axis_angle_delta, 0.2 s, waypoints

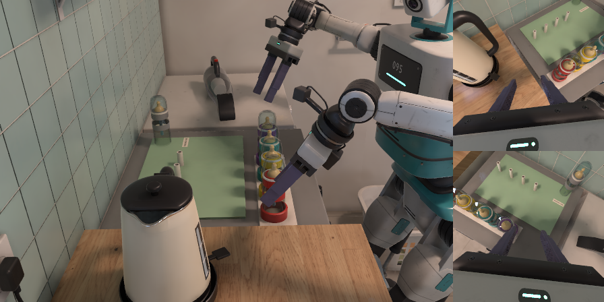R 449 -210 195, 45 10 -89, 22 -98 0, 67. L 541 284 181, 47 -33 -82, -57 -82 0, 67. Base. Camera 738 1024 679, -12 -87 -47, -99 16 -4

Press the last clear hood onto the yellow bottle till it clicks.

right position: -0.8 -4.8 -0.5; rotation: -0.28 0.71 0.64 2.3
left position: 0.0 0.0 0.1; rotation: 0.82 -0.32 0.47 0.1
